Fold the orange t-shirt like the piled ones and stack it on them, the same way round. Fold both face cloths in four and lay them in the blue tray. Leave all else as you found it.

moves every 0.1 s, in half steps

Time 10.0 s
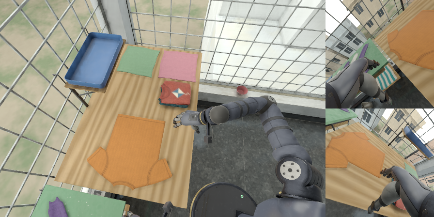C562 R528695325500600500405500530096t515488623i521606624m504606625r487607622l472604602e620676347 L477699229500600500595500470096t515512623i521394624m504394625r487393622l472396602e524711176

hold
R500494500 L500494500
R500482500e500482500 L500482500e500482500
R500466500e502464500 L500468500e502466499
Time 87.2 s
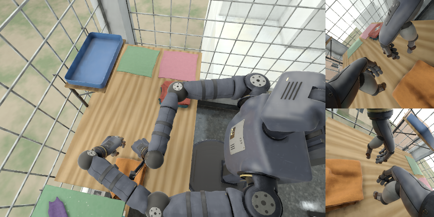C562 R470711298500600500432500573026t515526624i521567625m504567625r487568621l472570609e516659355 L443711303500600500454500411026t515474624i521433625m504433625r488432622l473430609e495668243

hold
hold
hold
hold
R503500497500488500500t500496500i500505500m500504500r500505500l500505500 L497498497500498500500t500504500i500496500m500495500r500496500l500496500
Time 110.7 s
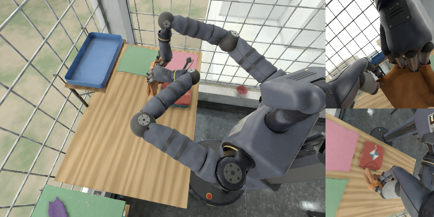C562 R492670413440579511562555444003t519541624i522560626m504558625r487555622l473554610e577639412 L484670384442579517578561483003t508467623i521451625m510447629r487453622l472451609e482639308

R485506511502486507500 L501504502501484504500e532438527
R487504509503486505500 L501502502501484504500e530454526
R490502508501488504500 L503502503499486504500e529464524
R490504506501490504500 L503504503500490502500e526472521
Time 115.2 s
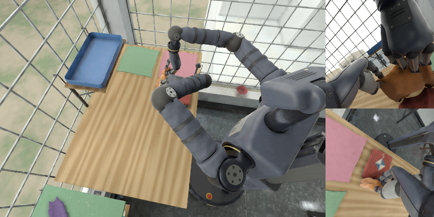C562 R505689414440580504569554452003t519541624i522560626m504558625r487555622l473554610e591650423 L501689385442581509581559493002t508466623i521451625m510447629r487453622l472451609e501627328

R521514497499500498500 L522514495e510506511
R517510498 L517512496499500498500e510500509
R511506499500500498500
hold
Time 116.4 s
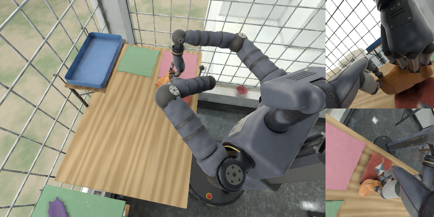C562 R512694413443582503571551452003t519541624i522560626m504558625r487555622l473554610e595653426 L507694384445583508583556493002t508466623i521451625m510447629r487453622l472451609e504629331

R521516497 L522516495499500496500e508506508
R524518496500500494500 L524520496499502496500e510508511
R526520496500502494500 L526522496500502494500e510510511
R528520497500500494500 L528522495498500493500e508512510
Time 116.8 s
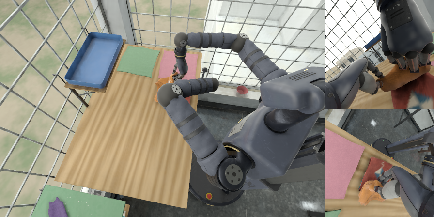C562 R517699413446584503573548451003t519541624i522560626m504558625r487555622l473554610e598654427 L513699383448585508585553492002t508466623i521451625m510447629r487453622l472451609e506631333

R530522497500500494500 L530522495498500493500e508512510
R530522497498500493500 L530522495500500494500e508512510
R530524497498500493500 L528524495500500492500e508516510
R530524497500500492500 L528524495498500491500e508518510
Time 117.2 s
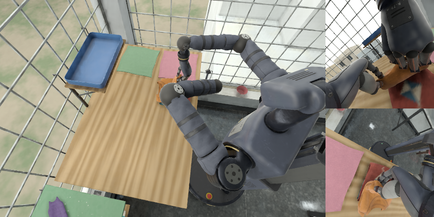C562 R523704412451587502575544451003t519541624i522560626m504558625r487555622l473554610e602657428 L519704382452588507587548492002t508467623i521451625m510447628r487453622l472451609e508634336

R530524497500500492500 L530524495498500493500e508518510
R528524495500500492500 L528524495498500493500e510518511
R528524497498500493500 L528524497500500494500
R527522499498500493500 L526522496500500494500
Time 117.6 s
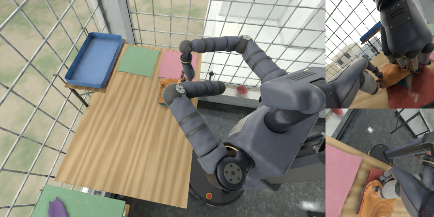C562 R529709411455589501577539451003t519541624i522560626m504558625r487555622l473554610e606659429 L525709381457590507589544492002t508467623i521451625m510447628r487453622l472451609e511638338

R526522496500500494500 L524522496498500493500
R524520496500502494500 L524520496498500493500
R521518497500502494500 L522520495500500494500
R519516499500500494500 L520518495500500494500
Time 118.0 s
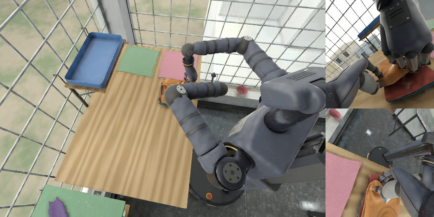C562 R534713410459591501579536450003t519541624i522560626m504558625r487555622l473554610e609661430 L530714381460592506591540492003t508467623i521451625m510447628r487453622l472451609e512642340

R517516498500500494500 L517516496500502494500
R515514498499500496500 L515514498500502494500
R513512499499500496500 L513512497499500496500
R511510499 L511510497
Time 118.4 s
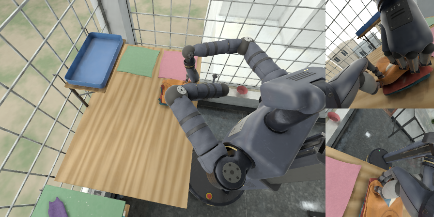C562 R537716410462593501580533450003t519541624i522561626m504558625r487554622l473554610e610663430 L533716380463593506592537492003t508467623i521451625m510447628r487453622l472451609e513645341

R506506500 L507508498499500498500
hold
hold
R502500500499500498500t500530484i498480492 L504504499499502496500t510468487m495514493
R502500500499500496500t499520490i499487494m500496497r500503500l499505500 L504504499500502494500t509477492i499510496m495509494r499494501l498494501
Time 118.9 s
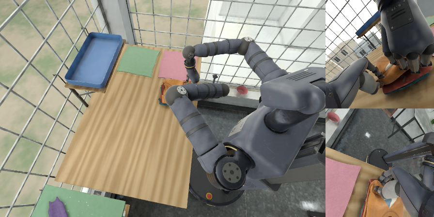C562 R538717410463593500580532450003t519541624i521561626m504558625r487554622l473554610e610663430 L534716380464593506593536491003t508467623i521451625m508446629r487453622l472451609e513645341

R502500500499500496500t497498498i499501498m500506499r500508500l499511500 Lt508497499i500491500m496494497r499485501l498486501e489512495
R502500500501500496500t496482501i500510499m500512500r500518500l499514500 L502504499499500496500t507511501i500479500m500485498r499477500l499479501
R502500500501500496500t496479501i500511500m500513500l500515500 L502504499500500494500t506513501i499480500m500485499r500484499l501480499
R502500500499500496500t498479501i500511500m500511500l500511500 Lt504514500i498481498m500484498r501492499l502487499
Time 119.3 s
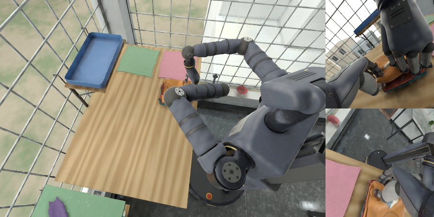C562 R539717410466594500581530450025t515529624i521569625m504569625r487569622l472568610e609663430 L535717380468594505594533491024t514474624i522435625m504435626r486433622l471431610e511647340

R500500500499500496500t499489500i500505500m500504500l501507500 L500500500499500496500t501506500i498486498m500489498r501494500
R500500500499500496500t500494500i500501500 L502498500499500496500t500501500i499494499m500496500r501495500
R502500500499500496500t500501500i500499500m500498500 L502498500499500496500i500501501m500501501e493506496
R502500499t501504500i500501500m500501500r500498500l500498500 L502500500499500496500i501505501e491512496
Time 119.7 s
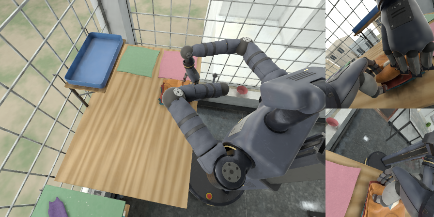C562 R539717410469595500582527450040t514518624i521573625m504573625r487573622l473575610e608663430 L535717380471595505595530491040t516480624i520423624m504426625r488427622l472426609e510647339

R500498498499500496500t501509500i500499500m500499500r500496500l500496500 Li501504501
R500500498t501512499i500496500 L502500500500500498500
R500500500500500498500t501512498i500494499m500497499 L502500500500500498500
Rm500497499r500498500l500497500
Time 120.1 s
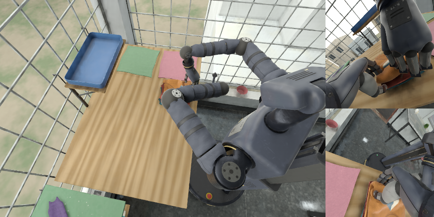C562 R539717410471596499583525450026t516530623i521570625m504572625r487569622l473571610e607663430 L536717380472596505596528491037t516479624i521427625m504427625r488427622l472426609e509649339

Rt500502500m500497500r500497500l500496500
Rt499498501i500500501
Rt499496501i500501501
Ri500500501r500498500l500498500
Rm500499500r500497500
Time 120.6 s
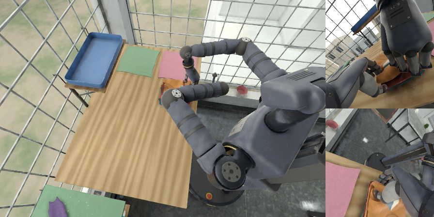C562 R539717410471596499583525450024t515529623i521569625m504569625r487566622l473567610e607663430 L536717380472596505596528491037t516479624i521427625m504427625r488427622l472426609e509649339

hold
R502500500t500499501 L500500498500500498500
R504500499499500498500 L502498499499500496500
R504500499500500494500l500499500 L504498499499500496500e493508496
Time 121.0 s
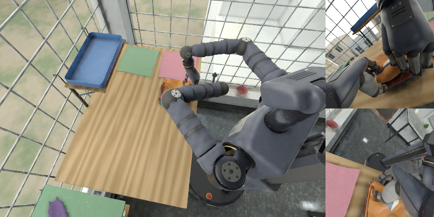C562 R540717410472596499583524450025t515528624i521568625m504568625r487564622l473566610e607663430 L536717380474596505596526491037t516479624i521427625m504427625r488427622l472426609e509649339

R506500500500500492500 L506500500500500494500e493514496
R507498498498500491500r500499500l500498500 L509500498498500491500e493512496
R509498498498500491500 L511500499499500489500e489512493
R511498497499500489500e494496499 L511500499499500489500i500501500e492512492
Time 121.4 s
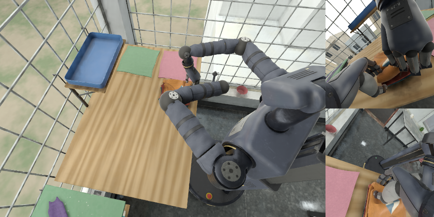C562 R542717410478597498584518449025t515528625i521568625m504568625r487563622l473565610e606662429 L538717380480598504597521491037t516479624i521427625m504427625r488427622l472426609e507651338

R513498497499500487500e494490499 L511498499497500489500e489516495
R513496499499500487500e492484498 L513496499497500487500
R513500497497500487500e492488498 L513500497499500487500
R513500497497500487500e492486498 L514498495499500487500
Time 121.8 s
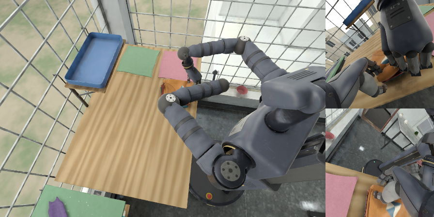C562 R545716409487599497586510449026t515528625i521568625m504568625r487563622l473564610e604660429 L541716379489599502599512490037t516479624i521428625m504427625r488427622l472426609e505654336

R515500498497500487500e492486498 L515498498499500487500
R515498498499500487500e494488499 L515500498497500487500
R514498495499500487500e492488498 L516500496497500487500
R514500495499500487500t500497500r500505500l500506500e492484498 L516498496499500487500
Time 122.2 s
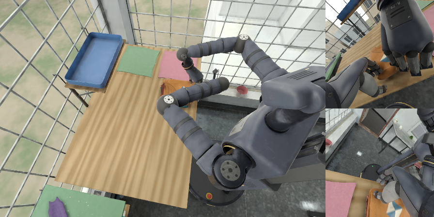C562 R549716409497600496586501449026t515528625i521568625m504568625r487563622l473564610e602657428 L544716379498600501600502490037t516479624i521428625m504427625r488427622l472426609e504655335

R513498497499500487500t500494500i500504500m500504501r500509500l500509500e490484498 L513498497499500487500
R513498499499500489500t500494500r500509500e490488498 L511498497499500489500
R513498499498500491500l500506499e494490499 L511498499498500491500
R511500497498500491500m500501500e496492499 L511500499498500491500
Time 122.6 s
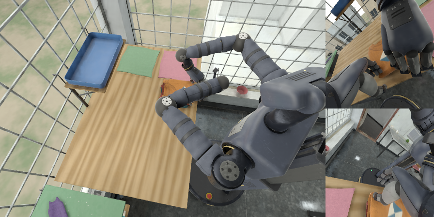C562 R552716408505600495586493449035t515522625i521572625m504572626r487572622l473573610e601654428 L547716378506600500599494490037t516479624i521428625m504427625r488427622l472426609e503656334

R509500498498500493500e494490499 L511502499498500493500
R504500499499500496500e494490499 L507500498499500496500e500500500
R502500499 Le500502500
hold
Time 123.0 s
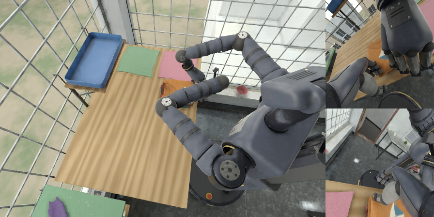C562 R553716408508599494586490449036t515521625i521572625m504572626r487572622l473575609e600653428 L549716378510599499599490490037t516479624i521428625m504427625r488427622l472426609e502657334

hold
hold
hold
R500490500500504500500e500488500 L500490500500502500500
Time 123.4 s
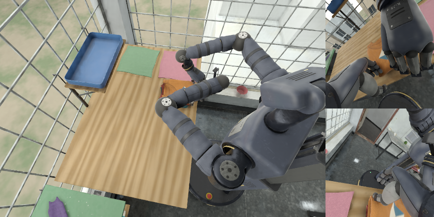C562 R553716408508599494585490449036t515521625i521572625m504572626r487572622l473575609e600653428 L549716378510600499599490490037t516479624i521428625m504427625r488427622l472426609e502657334

R502480500500508500500e504476501 L500480500
R502474500500508500500e504474501 L500476498500502500500
R501476502500510500500e506478501 L501478496500504500500
R500478502502512500500e508482502 L499478498
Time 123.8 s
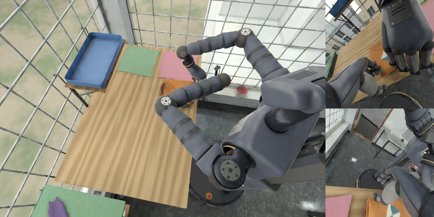C562 R553711408508600494581490443036t515521625i521572625m504572626r487572622l473575609e601648428 L549711377510600499599490488037t516479624i521428625m504427625r488427622l472426609e502654334

R500480502501512502500e512488503 L499480498501504502500e497474497
R501482502500512502500e514490503 L499480498501504502500e499466498
R501482502500514500500 L501482496500504502500e499470498
R502486500502516500500 L499486496500506502500e500478498
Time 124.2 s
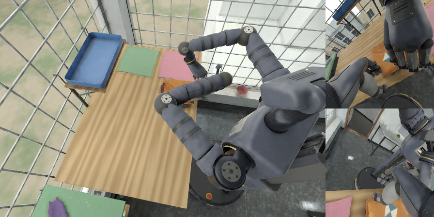C562 R553707409506600494575491435036t515521625i521572625m504572626r487572622l473575609e604645429 L549707377508600499598492485037t516479624i521428625m504427625r488427622l472426609e502648333

R500488500501516502500 L498490493500506502500
R500488502501518502500 L496490491500506500500
R500488502502520500500 L496488491500508500500
R498490501502520500500 L495490488501510502500
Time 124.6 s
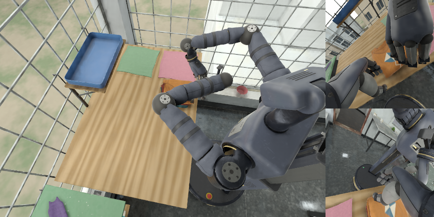C562 R553704409504600495565493425036t515521625i521572625m504572626r487572622l473575609e607644430 L548704375507600499598493479037t516479624i521428625m504427625r488427622l472426609e500646332

R498490501501520502500 L493490486501510504500
R497492503501522502500 L491490485500510502500e492484490
R497492503502524500500 L491490485500510502500e493472488
R497492503502524500500 L492492483501510502500e491468485
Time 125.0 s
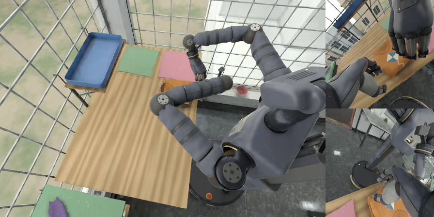C562 R552702410503600495552495415036t515521625i521572625m504572626r487572622l473575609e611643430 L546702372505600499596495472037t516479624i521428625m504427625r488427622l472426609e498642330

R496492501501524502500 L492492483501512502500e493472486
R496492501502526500500 L492492483500512502500e493474486
R497492503502526500500 L491494485500512502500e492470483
R497494503502526500500 L491494485501512502500e494472484
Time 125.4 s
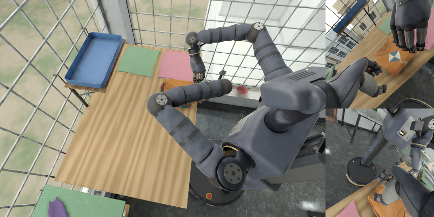C562 R552701410501600497534496406036t515521625i521572625m504572626r487572622l473575609e615643431 L544701369503600499593497463037t516479624i521428625m504427625r488427622l472426609e496635326

R498494501502526500500 L493494486501512502500e494474484
R498496501502526500500 L495494488500510502500e493480486
R498496501502526500500 L494496490500510502500
R498496501502524500500 L494498492500510500500
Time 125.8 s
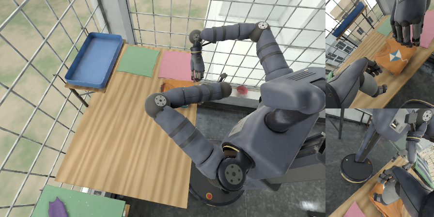C562 R551700411501600498515498401036t515521625i521572625m504572626r487572622l473575609e619642432 L543700366502600499590498456037t516479624i521428625m504427625r488427622l472426609e495631323

R498498501500524500500 L495498495500508500500
R500498502500524500500 L497498497500508500500
R502498500500524502500 L498500500502508500500
R500498500501524502500 L498500500502508500500
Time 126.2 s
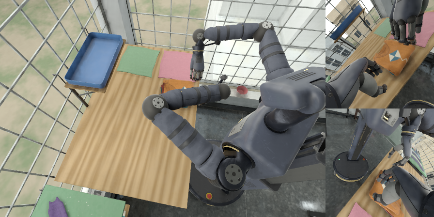C562 R551700411500600498497498400036t515521625i521572625m504572626r487572622l473575609e624642432 L542700366501600500587499450037t516479624i521428625m504427625r488427622l472426609e493631321

R500500502500524500500 L499498498500508502500
R500500502500524500500 L499498498500508502500
R500498500500524500500 L498500500500508500500
R500498500500524500500 L498500500500508500500
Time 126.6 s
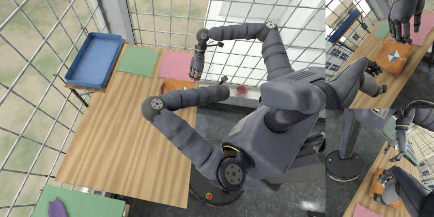C562 R551700411500600499479499402036t515521625i521572625m504572626r487572622l473575609e629643433 L542700365501600499583499445037t516479624i521428625m504427625r488427622l472426609e492631319

R500498502500526500500 L499500498500508500500
R500500500502526500500 L499500498500508500500
R500500500502524500500 L498500500500506500500
R500500500500524500500e523492498 L498498500502506500500
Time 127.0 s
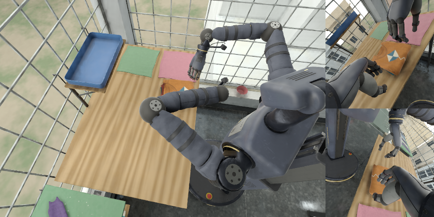C562 R551700411499600500461500408036t515521625i521572625m504572626r487572622l473575609e634643433 L541700365501600499580499441037t516479624i521428625m504427625r488427622l472426609e491631318

R500498502500524500500 L498498500502508500500
R500498500500524500500 L498498500500508500500
R500500500500526500500 L499500498500506500500
R500500500500526500500 L499500498500506500500
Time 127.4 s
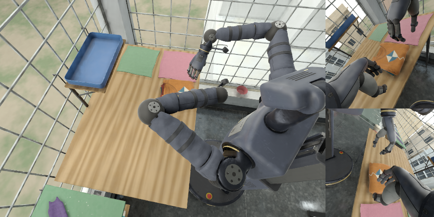C562 R550699412500600500444500417036t515521625i521572625m504572626r487572622l473575609e639642432 L541699365500600500577500436037t516479624i521428625m504427625r488427622l472426609e490631316

R502500500500524500500 L498500500500506500500
R500498500500524500500 L498498500500506500500
R500498500500526500500 L498500500500508500500
R500500502500526500500e517492496 L500500500500508500500
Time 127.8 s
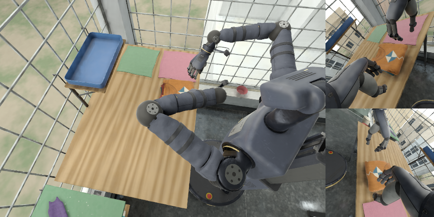C562 R550699412500600500429500430036t515521625i521572625m504572626r487572622l473575609e643641432 L541699365500600500573500432037t516479624i521428625m504427625r488427622l472426609e488631315

R500500500500526500500 L500500500500506500500
R500498500500526500500 L498500500500504500500
R500500500500526500500 L498500500500504500500
R500500500500524500500 L500498500502506500500
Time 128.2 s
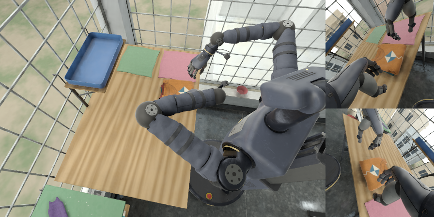C562 R550699412500600500417500445036t515521625i521572625m504572626r487572622l473575609e647640431 L540699365500600500571500429037t516479624i521428625m504427625r488427622l472426609e488631314

R500500500500524500500 L500498500502506500500
R500498500500526500500e512486495 L500500498500506500500
R500498500500524500500
R500500500500516500500 L500500500500502500500
